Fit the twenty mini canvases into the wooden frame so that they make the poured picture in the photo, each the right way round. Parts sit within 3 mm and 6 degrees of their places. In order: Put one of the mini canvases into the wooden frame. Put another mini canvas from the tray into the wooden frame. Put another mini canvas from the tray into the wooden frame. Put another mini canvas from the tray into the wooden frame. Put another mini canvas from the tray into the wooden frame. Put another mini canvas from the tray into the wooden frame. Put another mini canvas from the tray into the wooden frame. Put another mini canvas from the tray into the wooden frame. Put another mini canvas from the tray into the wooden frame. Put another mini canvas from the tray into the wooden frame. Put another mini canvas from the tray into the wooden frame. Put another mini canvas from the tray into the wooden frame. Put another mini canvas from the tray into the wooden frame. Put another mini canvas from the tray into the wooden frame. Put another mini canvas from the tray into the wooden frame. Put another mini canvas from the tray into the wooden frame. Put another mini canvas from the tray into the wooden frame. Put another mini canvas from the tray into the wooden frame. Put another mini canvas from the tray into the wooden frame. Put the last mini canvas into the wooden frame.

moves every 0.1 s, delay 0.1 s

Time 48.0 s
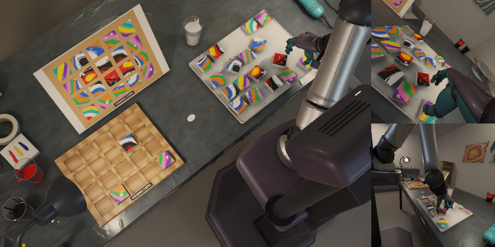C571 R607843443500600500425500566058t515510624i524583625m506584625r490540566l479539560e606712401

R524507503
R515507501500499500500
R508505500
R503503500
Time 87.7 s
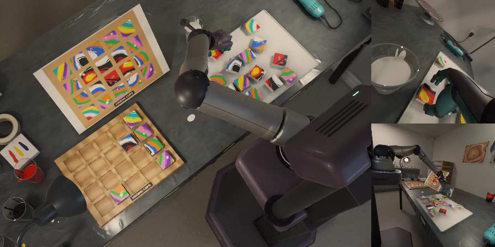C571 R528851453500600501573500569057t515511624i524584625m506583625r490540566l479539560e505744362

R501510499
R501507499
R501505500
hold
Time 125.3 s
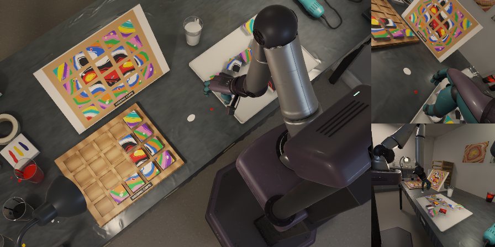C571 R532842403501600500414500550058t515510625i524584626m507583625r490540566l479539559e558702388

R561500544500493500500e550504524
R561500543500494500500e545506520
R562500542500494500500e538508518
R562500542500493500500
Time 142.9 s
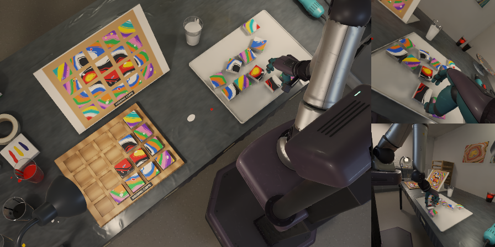C571 R584846422500600500437500578056t514515625i521586625m504586625r490543555l478542551e597707399

hold
R499500498
hold
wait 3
R500506499t501496500i503497500m502497500r500497511l501497509
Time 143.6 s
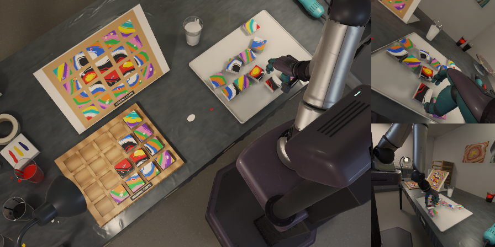C571 R584846422500600500437500578056t514515625i521586625m504586625r490543556l478542551e597707399

R501512499
R501516499m502498500
R501515500r500500502l500500502
R500512499
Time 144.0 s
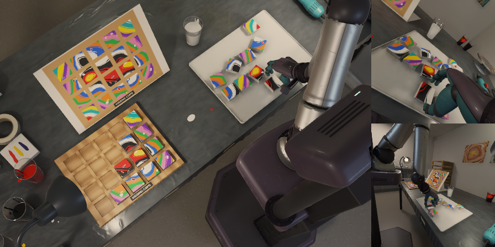C571 R584851422500600499437501578057t515511625i524583625m506583625r490540566l479539559e598712403

R500510500
R500507499
R500505499
R500502499
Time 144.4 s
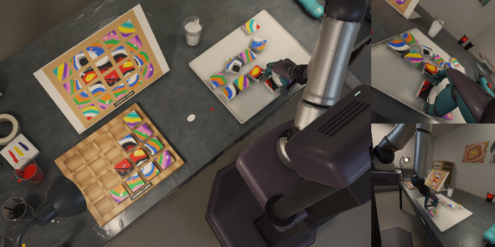C571 R584854422500600500437500578057t515511625i524583625m507583625r490540566l479539559e598715405

hold
hold
Rt500504500i500495500m500495500
hold
Rt500504500i500495500m500495500
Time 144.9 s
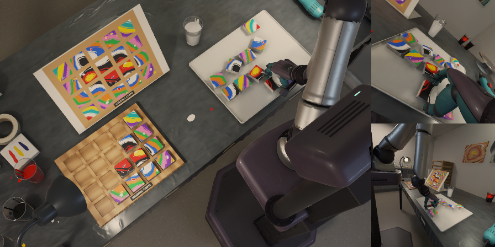C571 R584854422500600500437500578051t515514625i524579625m507580626r490540566l479539559e598715405

Rt500504500i500495500m500495500
Rt500504500i500495500m500495500
Rt500500499i499500500m500499500
Rt501506499i499499500m500498499
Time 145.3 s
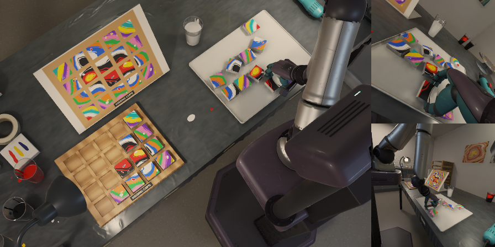C571 R584854422500600500437500578047t515514625i524576625m507577626r490540566l479539559e598715405

Rt501513498i499496499m500496498r500500497l500500497
R500499499t501516498i500493499m500494498l501500497
R500493499t501514498m499493498r500500497
R500486499500499500500t501515498i500492499m499492498r500500497l501501498
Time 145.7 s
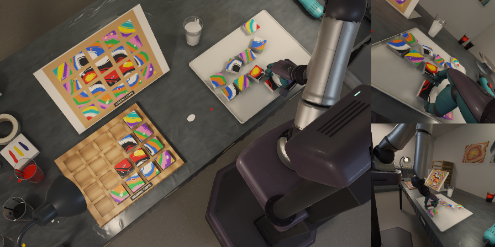C571 R584853422500600500437500578045t515516624i524577625m506577625r490540563l479539557e598714405

R498477498500497500500i499492499l500500498
R493471497500493500500r500500497l500500498
R479473492500489500500r500500497l500500498
R463479487500486500500
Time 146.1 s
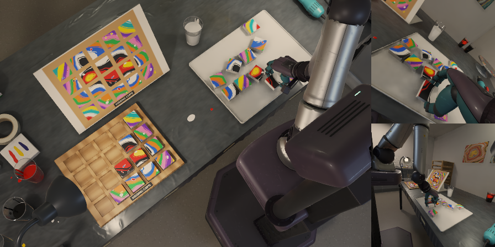C571 R580845420500600500431500572045t515516624i523576625m506576625r490540559l479540554e597706398

R448487482500484500500t500515498m500493499r500501498l500501498
R439491480500483500500
R434495478500483500500
R433497477500483501500r499501499l500501499
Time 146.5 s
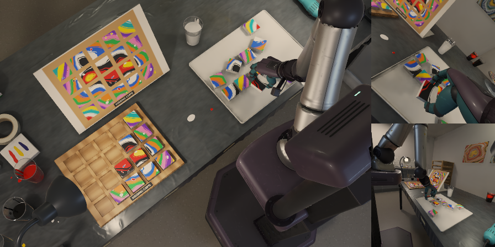C571 R560842414501600500418501558045t514516624i523576625m506576625r490541558l479541552e587703395

R433499476500483501500
R433499476500483501500
R433499476500483500500r500501499l500501499
R433499475500483500500
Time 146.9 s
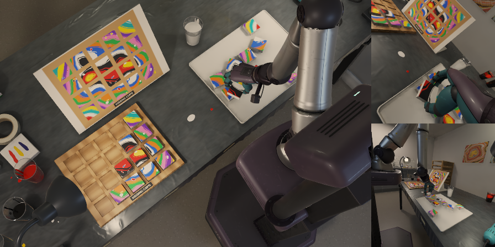C571 R537842406501600500409501541045t514516624i523576625m506576625r490542557l478542551e574703394

R434499474500483500500
R434499473500483501500
R435499473500483501500
R435499471500483501500
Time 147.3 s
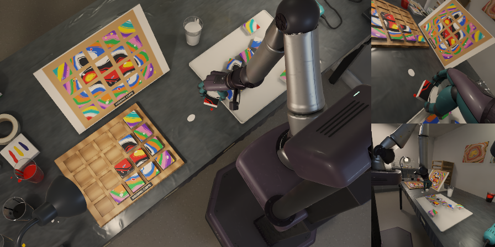C571 R518842398501600500403501524045t514516624i523576625m506576625r490542556l478542551e562704391

R436499470500483501500
R437499469500483501500
R437499468500484501500
R438499467500484500500
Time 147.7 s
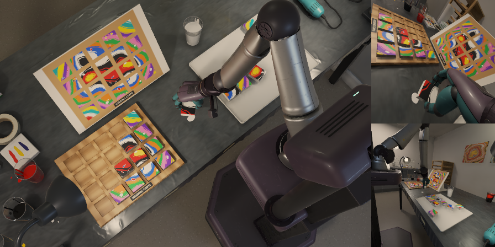C571 R494842386500600500400500502045t514516624i523576625m506576625r490542556l478542551e552706389

R438499466500483500500
R439499465500483501500
R440499464500483501500
R440499463500483501500
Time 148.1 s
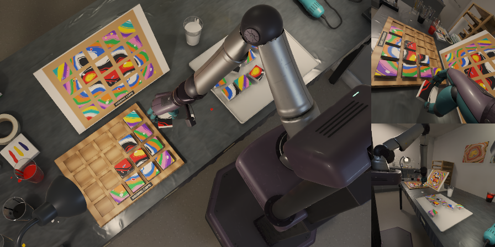C571 R476842376501600500401501485045t514516624i523576625m506576625r490542556l478542551e543712390

R440499463500483501500
R441499463500483501500
R443499464500483501500
R446500465500484501500
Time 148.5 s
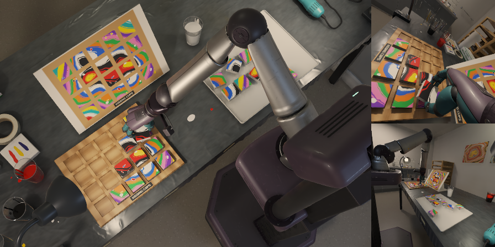C571 R456842363501600500406501466045t514516624i523576625m506576625r490542556l478542551e537725396

R452501469500484501500
R457503472500483501500
R464504477500483501500
R471505481500484500500
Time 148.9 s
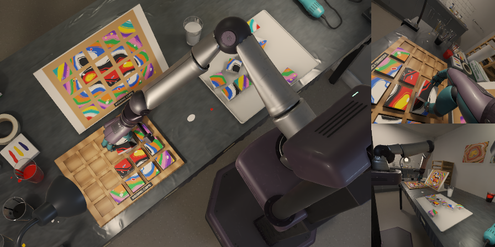C571 R439844352500600500416500446045t514516624i523576625m506576625r490542556l478542551e530743400

R479507486500487500500
R487508490500490501500
R493509495500494501500
R498508498
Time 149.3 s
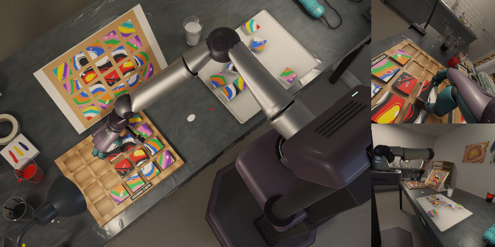C571 R434846349500600501422500437045t514516624i523576625m506576625r490542556l478542551e526754401

R500507499
R501505499
hold
hold
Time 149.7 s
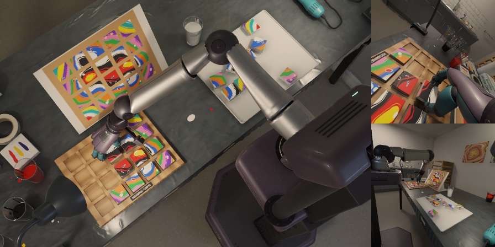C571 R434848349500600500423500437045t514516624i523576625m506576625r490542556l478542551e526756400

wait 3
R502499500
hold
R502498501
hold
hold
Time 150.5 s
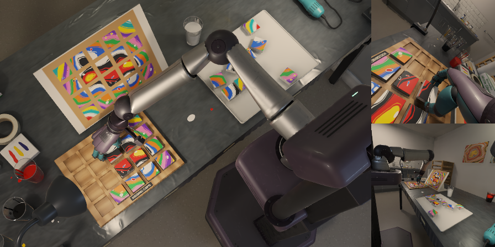C571 R434848349500600500422500437045t514516624i523576625m506576625r490542556l478542551e526756401

hold
R502503499
R503506499
R503509499
R502508499
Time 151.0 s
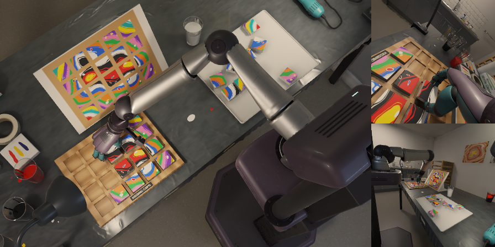C571 R435850349500600500422500437045t514516624i523576625m506576625r490542556l478542551e526756401

R501507499
R501504500500501500500
R501502500e500506501
Re501506502
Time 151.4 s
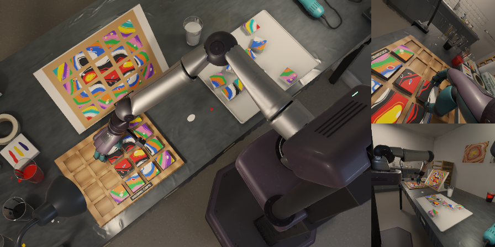C571 R435852349500600500422500437045t514516624i523576625m506576625r490542556l478542551e525758400

hold
hold
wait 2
Rt499495499i500507500m500505500r500501499
Rt499493499
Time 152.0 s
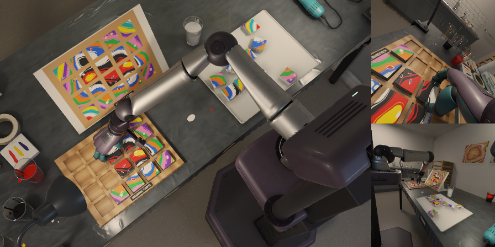C571 R435852349500600500422500438045t514516624i523576625m506576625r490542556l478542551e526759401

Rt498491499m501506500
Rt498492500i500507500m501505500
Rt499494501i500504500m500505500
Rt500496501i500502500m500503500
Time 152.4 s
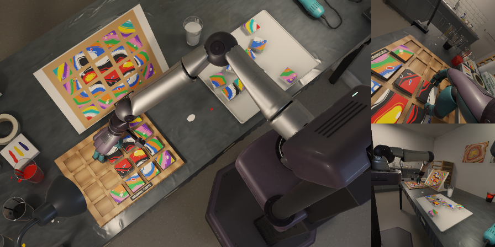C571 R434852349500600500422500438058t513512624i524586625m507584625r490543556l478542551e525759401

Rt500498501
Rt501499501
Rt501500501
Rt501500500
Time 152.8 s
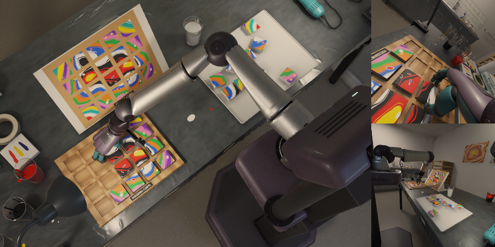C571 R435852349500600500422500438057t514514625i524586625m507585625r490543556l478542551e525759401

hold
Rt501495499
hold
hold
R502497499t501496499
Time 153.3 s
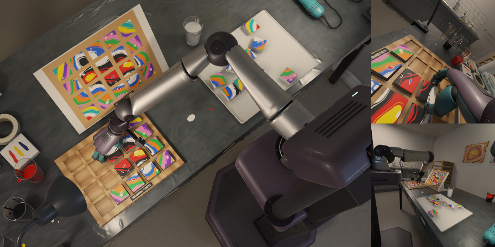C571 R435852349500600500422500438057t514513624i524586625m507585625r490543556l478542551e525759401

R502494500t502497499
R501491499
R500487499t502498500
R497483497t501501501
